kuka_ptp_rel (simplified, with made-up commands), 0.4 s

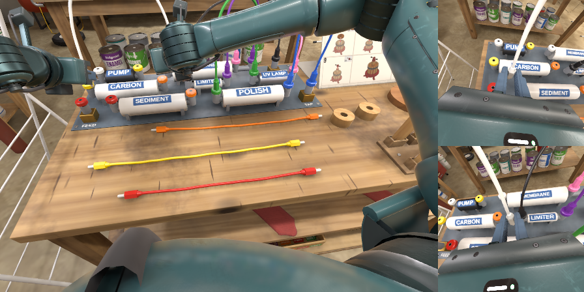R joints 109 26 -113 99 -135 67 93, 626 -103 126, 84 -7 -54, -6 -100 2, 16. L joints 110 37 -115 97 -128 38 65, 647 119 128, 79 -26 -55, -34 -94 -4, 16. Torso joints 216. Base. Head -20 48. Camera 103 -27 382, 63 -23 -74, -34 -94 0

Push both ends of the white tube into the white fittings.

R: PTP_REL {A1 -5.48, A2 -13.14, A3 2.29, A4 -21.94, A5 0.60, A6 -3.80, A7 -2.79}
R: GRIP(0.0)
L: PTP_REL {A1 -5.27, A2 -8.95, A3 2.10, A4 -17.51, A5 2.43, A6 -4.63, A7 -2.02}
L: GRIP(0.0)
